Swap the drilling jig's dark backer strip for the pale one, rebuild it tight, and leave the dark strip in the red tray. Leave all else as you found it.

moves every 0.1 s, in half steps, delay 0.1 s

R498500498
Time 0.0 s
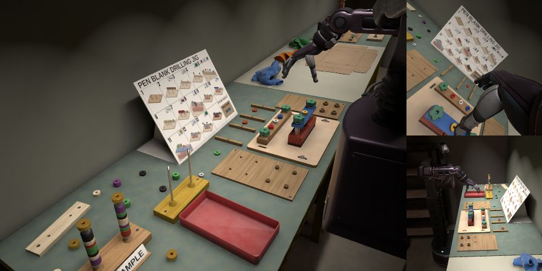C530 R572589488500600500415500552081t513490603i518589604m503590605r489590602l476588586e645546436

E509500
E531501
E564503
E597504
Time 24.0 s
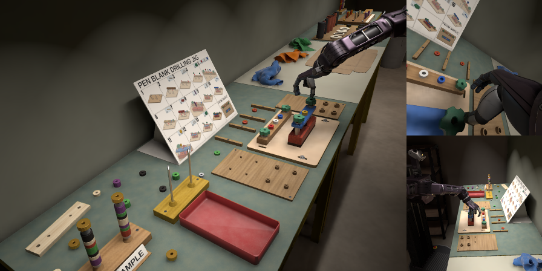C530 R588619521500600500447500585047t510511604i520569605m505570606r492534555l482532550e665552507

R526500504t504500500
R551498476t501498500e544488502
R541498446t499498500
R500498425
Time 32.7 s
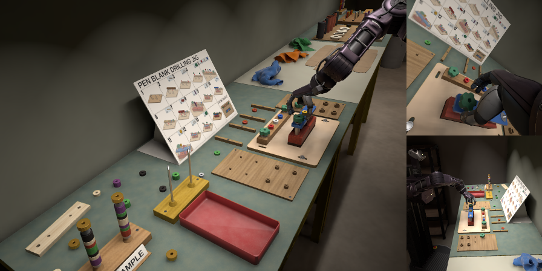C530 R573618480500600500437500578048t513509604i520570605m505570605r492533556l482533550e640547496

hold
hold
hold
R501498499t500512500i499488500m500488500
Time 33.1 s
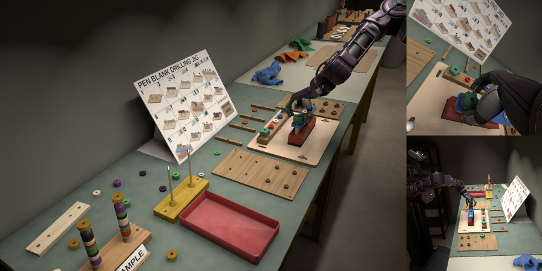C530 R573621480500600500437500578048t513509604i520570605m505570605r492533556l482533550e640548496

R503498497
Rt500512500i500488500m500488500
Rt500502500i500499500m500500499
R500500497499500499500t501509498i499496499m500497498r500501498l500500499
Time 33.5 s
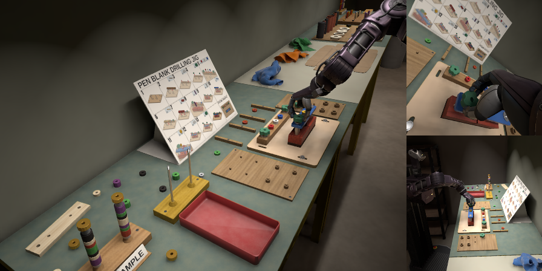C530 R573621481500600500437500577029t513519605i520561605m505560606r492533556l482533550e640547496

Rt502519494i498492497m500492496r500500497l500500498
R500498497500490500500t502523492i498488497m500489496
R500498497501476501500t502521493r500500498l500500498
R500498497500458500500t502523492i499486497m500487496r500500498l501500498
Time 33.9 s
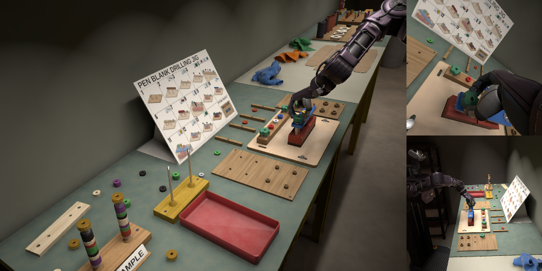C530 R573621480500600500435501576026t513521604i520560605m505560604r492533553l482533548e640548496

R499498499500446500500r500500498
R500498497500440500500r500500498l500500498e539504522
R500498497500440500500
R500498497500440500500r500500498l500500498
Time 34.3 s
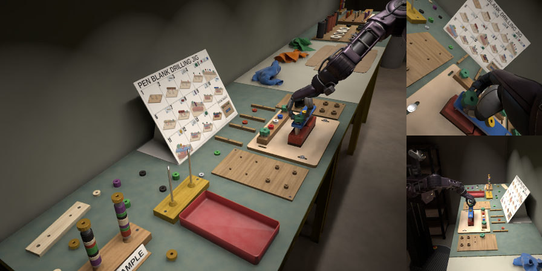C530 R573621480500600500411500546025t513522604i521559605m504559605r492533551l482533546e647549500

R500498497500442500500e529502513
R500498497500452500500
R500498497500464500500r500501498l500501499
R500498497500480500500
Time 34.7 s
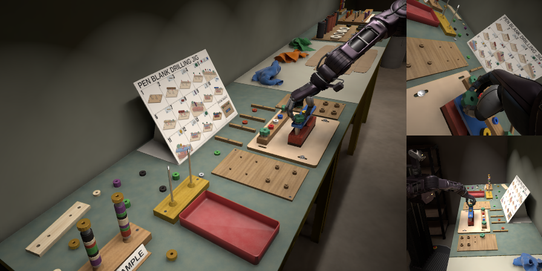C530 R573621481500600500401500511025t513521604i521559605m504559605r492533549l482533544e652549503

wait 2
Rt501523492r499501499l500501499
hold
R498498496t500512496i499493498m500494498
Rt501500500i500499500m500499500r501499501l500499501
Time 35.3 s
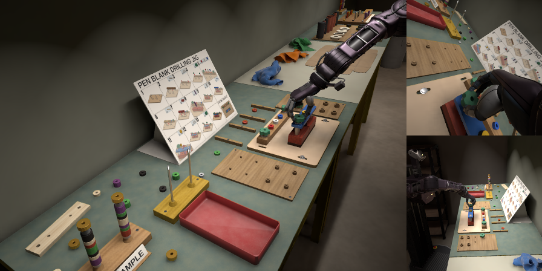C530 R573621481500600500400500505025t513521604i521559605m504559605r491535547l482535543e653550503

R493500496t500498500i500502500m500502500
R484500497t500497500i500505500m500505500
R479500500t500490500i500511500m500511500r500500502l500500501
R482500508t500491499i499509500l500499503
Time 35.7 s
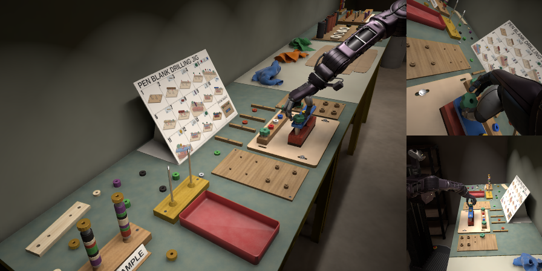C530 R572621480500600500400500505032t513516604i521561605m504561605r492534548l482534544e652550503

R484500518500502500500t500494499m501505500r499500504e494498497
R481500524500506500500l501498503
R474498523501506501500t497501500l501500503
R465498512501506501500t497504500r500500502l501500503
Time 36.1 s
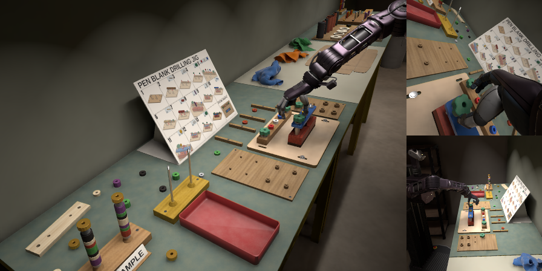C530 R568621484501600499400501508054t515503604i520569605m505569605r492534552l482532547e650550502

R463498496500506500500t497506500
R468500479500506500500t500507500r500500502
R480500468500506500500t503507501r500500502l500500501
R492498461501508501500t507507501
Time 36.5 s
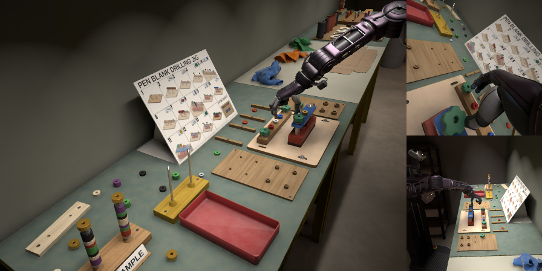C530 R562621484501600500401501511051t504506603i520569605m505569605r492534554l482533549e645551500

R509498460500508500500t511504502
R525500466500508500500t513499501
R536502481500506500500t511493501
R538502499500506500500t507489501e525490509
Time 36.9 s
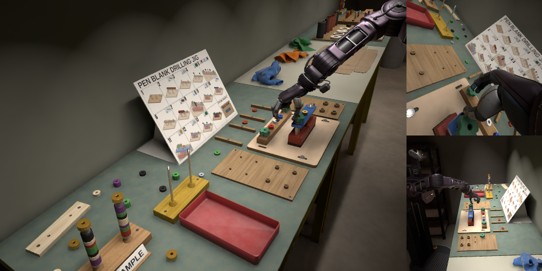C530 R564620478501600500401500516038t514519604i520569605m505569605r492534555l482533550e643549499

R533500517500506500500t502489501e527490509
R524500527500508500500t498489500
R510500533500508500500t496491500
R495500536500506500500t494494500
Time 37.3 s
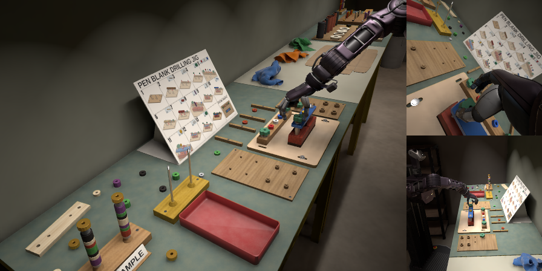C530 R569620481500600500402500521050t522507605i520569605m505569605r492534555l482533550e648548500

R482500529500506500500t493498500
R471500520500506500500t492504500
R466498505500506500500t491509500
R464498489501506501500t494512500
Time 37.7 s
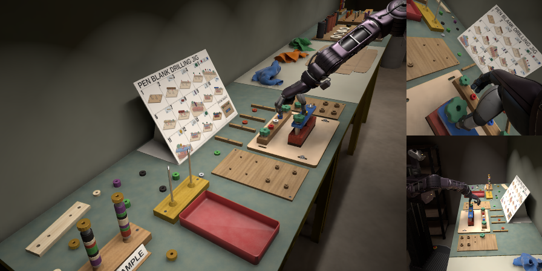C530 R566620487500600499403501525059t513498604i520569605m505569605r492534555l482533550e648549501

R470498473501506501500t499512500
R485498463500506500500t505511500
R501500460500506500500t510508501
R518500462500508500500t512502501e498486493
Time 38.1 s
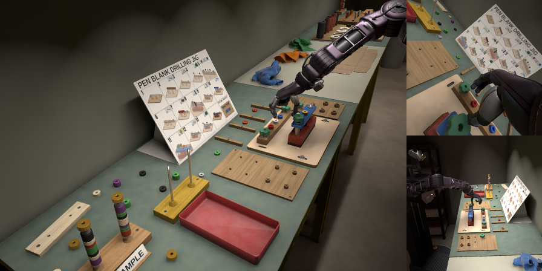C530 R562620483500600500404500528042t503515603i520569605m505569605r492534555l482533550e643550498

R530500473500508500500t512496502
R539502490500508500500t509490502
R537502509500506500500t505487502
R531502523500506500500t500486501
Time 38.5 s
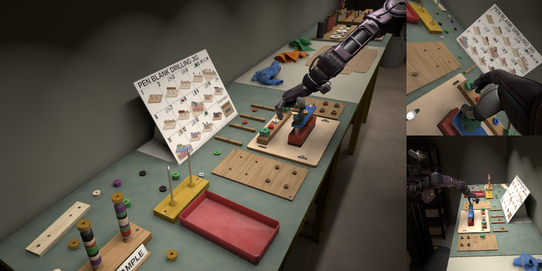C530 R566620479500600500405500533039t519518604i520569605m505569605r492534555l482533550e644547498

R519502533500506500500t496488500
R503500538500508500500t495491500
R488500535501506499500t493496500
R474500525501506499500t492501500
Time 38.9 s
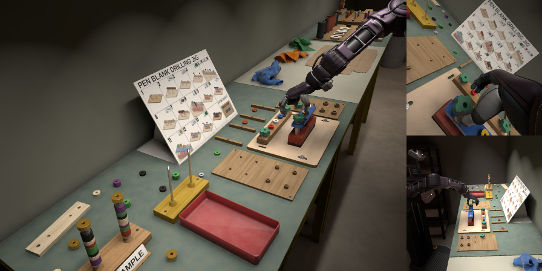C530 R569620485500600499407500537057t521500604i520569605m505569605r492534555l482533550e648548500

R467500510501506501500t491507500
R463498496501506501500t493511500e469500483
R466498481500506500500t498512500e469496480
R477498466500506500500t504511501e474500484
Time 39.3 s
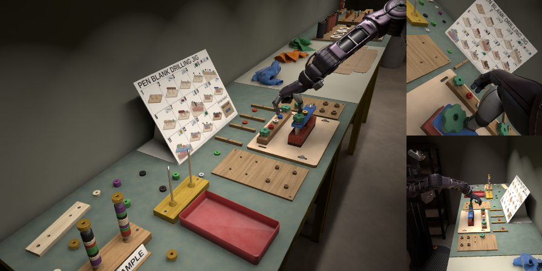C530 R564620487500600500409500540054t504503603i520569605m505569605r492534555l482533550e645549499

R494498459500508500500t509509501e486510498
R512500460500508500500t512503501e497512506
R527502470500508500500t512496501e507504507
R536502484500506500500t509490502
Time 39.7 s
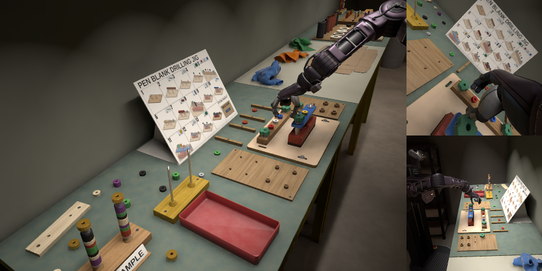C530 R563619481500600500410501544035t510522603i520569605m505569605r492534555l482533550e641549498

R538502499500506500500t505486502
R536502517500506500500t500485501
R526502528500508500500t496487500
R512500535500508500500t494491500
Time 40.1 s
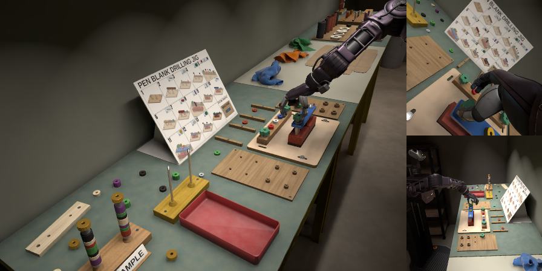C530 R569620482500600499412501548048t522509604i520569605m505569605r492534555l482533550e645549499

R495500536500506500500t493496500
R480500531501506501500t492501500
R471500517501506501500t491506500
R463500502500506500500t493510500
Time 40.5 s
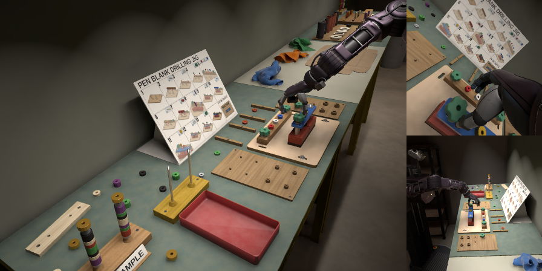C530 R569620488500600500415500553059t513498604i520569605m505569605r492534555l482533550e647550501

R464498486500506500500t498511500
R472498472500506500500t504511501e468494479
R488498462501506501500t509509501
R503500457501508501500t512504501
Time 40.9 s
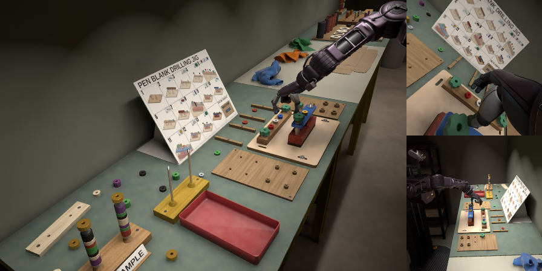C530 R563620487500600499417501555048t501509603i520569605m505569605r492534555l482533550e642551498

R519500464500508500500t513497501
R533502476500506500500t511490502
R539502492500506500500t507486502
R539502508500506500500t501485501
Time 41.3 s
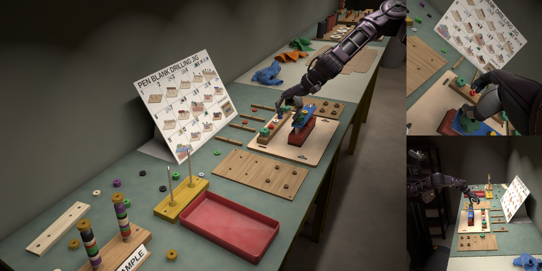C530 R566619481500600500419500559038t519519604i520569605m505569605r492534555l482533550e641549497

R530502524500508500500t497487500
R517500535501508499500t495490500
R506500535501506499500t492495500
R497500527t493500500
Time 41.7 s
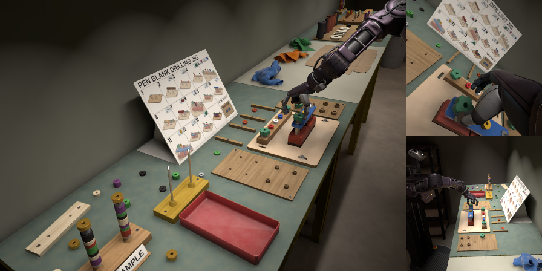C530 R571619486500600500422500563056t521501604i520569605m505569605r492534555l482533550e645549499

R498500520500502500500t492505500
R511500515t493508500e514494505
R523500502t494509500
R531500477t498507500
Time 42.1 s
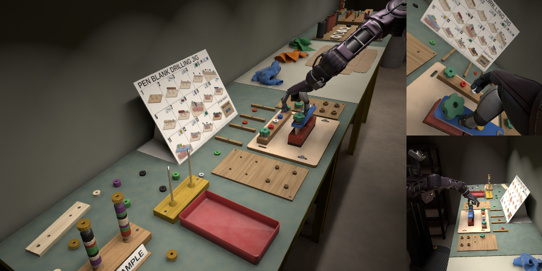C530 R572619490500600500423500564052t512504604i520569605m505569605r492534555l482533550e647549500

R520498456t501503500
R496498448t502501500
R481500456
R485500475t501500500
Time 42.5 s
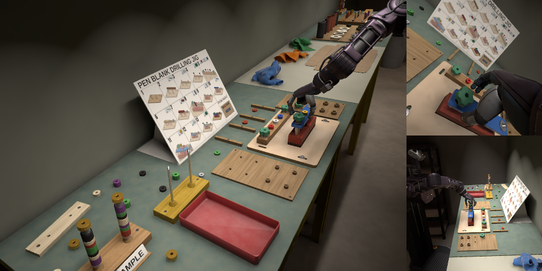C530 R574619482500600500423500564048t512509604i520569605m505569605r492534555l482533550e647547500

hold
hold
hold
R499500499500534500500t500506500i500494500m500494500e476492481
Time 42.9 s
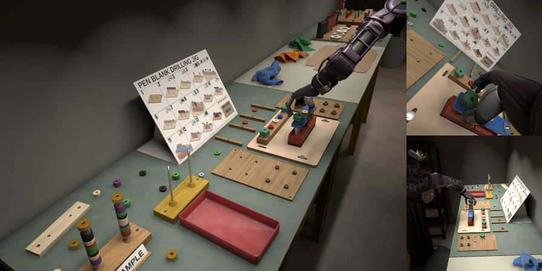C530 R573619480500600500423500564048t512509604i520569605m505569605r492534555l482533550e644547498

R499500499500564500500t500512500i500488500m500488500
R498498496503562500500t500512500i500488500m500488500
R498498496503540500500t500502500i500498500m500499500e469488472
R501500499t501503500i499500500m500498499r500500499l500500499
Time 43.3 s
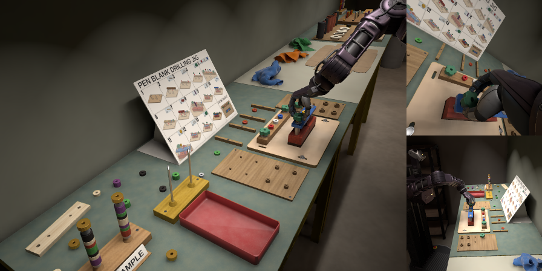C530 R573619480500600500449500586029t512518604i520559605m505561606r492534555l482533550e638546494

R501500499500502500500t501508498i499498499m500495498r500500498l500500498
R501498499500480500500t501511498i499496499r500500497l501500498
R501498499500460500500i500495499m500493498l501500498e529496518
R501498499500448500500r500500498l501500498
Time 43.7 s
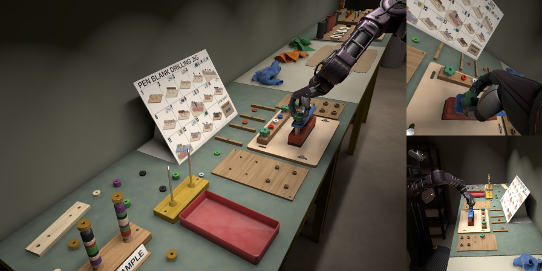C530 R573619480500600500446500584028t513520604i519559605m505561605r492534553l482533548e637545492

R501496499500448500500t499509498i500495499r500500498
R501494499500464500500t499511497m500493498r500500498l500500498
R500492497t498513497i499495499m499492498r500500498l500500498
R500492497i499494499r500500498
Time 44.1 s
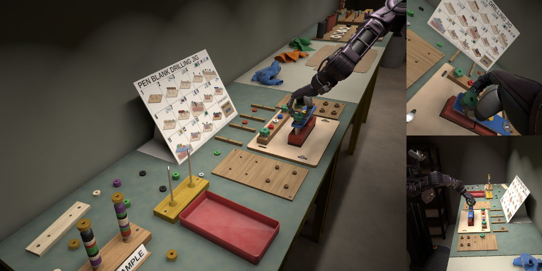C530 R573619481500600500424500565027t514520604i520558605m506561605r492534551l483533546e644546497

Rt498514497m500491498r500500498l500501498
Ri499494499r500501498
Rt498514496m500491497
hold
Rt499507498i500497499m500495498
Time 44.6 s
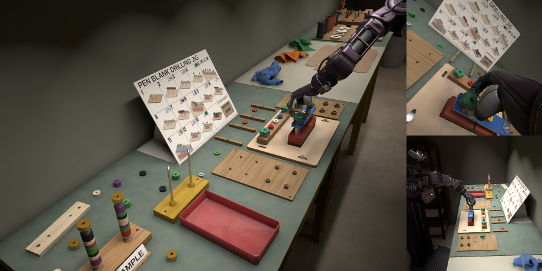C530 R573619480500600500424500565027t514520604i520557605m505560606r492534548l482534544e644545497

R499496499t501500500i500501500m501500500r500499500
R493498502t500498500i500502500m500502500
R485502505t500497500i500505500m500505500
R486506509500502500500t499491500i500511500m500510500r500500502l500500501
R494504513500508500500t499493499r500500503l500498502
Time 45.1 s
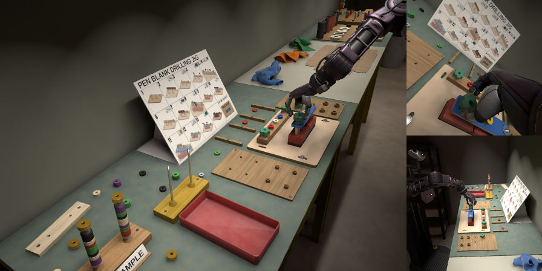C530 R571619481500600500424500565038t514512605i520561605m505564606r492533548l482534544e643546497

R502504518500516500500t499496499m500505499r500500506l500499504
R510502525500522500500r499501504
R510500528501526499500t497502500i500501500r499500503e500494497
R506500529501528499500t496504500r500500502l500500501e494494495
